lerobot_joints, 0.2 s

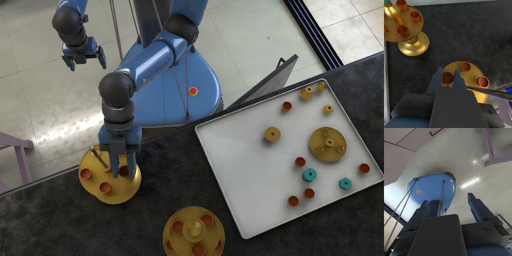R joints 2 -30 140 0 -109 -2, 240 -220 -1, 0 0 -100, 0 -100 0, 94. L joints -33 33 89 -17 -85 23, 660 -77 162, 64 -6 -77, -10 -100 0, 29. Torso joints 639. Base. Camera 910 74 1062, -37 3 -93, 8 100 0
{"right_j1.pos": 1.5, "right_j2.pos": -30.4, "right_j3.pos": 139.9, "right_j4.pos": 0.0, "right_j5.pos": -109.5, "right_j6.pos": -1.5, "right_grip.pos": 100, "left_j1.pos": -32.6, "left_j2.pos": 32.9, "left_j3.pos": 88.6, "left_j4.pos": -17.1, "left_j5.pos": -84.9, "left_j6.pos": 22.7, "left_grip.pos": 31, "t1.pos": 639.2, "forward.pos": 0.0, "left.pos": 0.0, "turn_left.pos": 0.0}

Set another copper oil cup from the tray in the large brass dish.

{"right_j1.pos": 1.5, "right_j2.pos": -30.4, "right_j3.pos": 139.9, "right_j4.pos": 0.0, "right_j5.pos": -109.5, "right_j6.pos": -1.5, "right_grip.pos": 100, "left_j1.pos": -32.6, "left_j2.pos": 32.4, "left_j3.pos": 87.9, "left_j4.pos": -17.2, "left_j5.pos": -83.7, "left_j6.pos": 23.0, "left_grip.pos": 24, "t1.pos": 639.2, "forward.pos": 0.1, "left.pos": 0.1, "turn_left.pos": 0.0}
